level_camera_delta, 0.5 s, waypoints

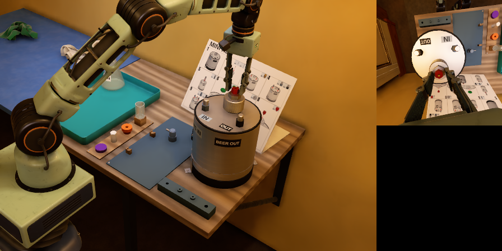R 182 710 1172, 0 100 0, -88 0 48, 34. Base. Camera 1813, 3 60 80, 100 -5 0

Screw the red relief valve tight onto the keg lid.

R500500500500374500500 B500500500
